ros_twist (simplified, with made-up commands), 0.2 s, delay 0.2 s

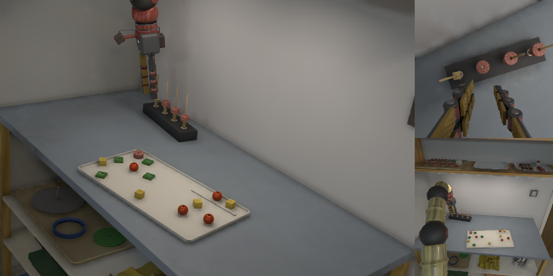R 755 353 104, 16 -2 -99, -15 -99 0, 36. Base. Camera 134 -1196 691, 43 81 -40, 90 -42 12

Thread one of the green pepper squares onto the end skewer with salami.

twist: {linear: {x: -0.087, y: -0.141, z: -0.010}, angular: {x: -0.07, y: 0.10, z: 0.41}}
gripper: {position: 0.032}
cmd_vel: {linear: {x: 0.000, y: 0.000}, angular: {z: 0.00}}
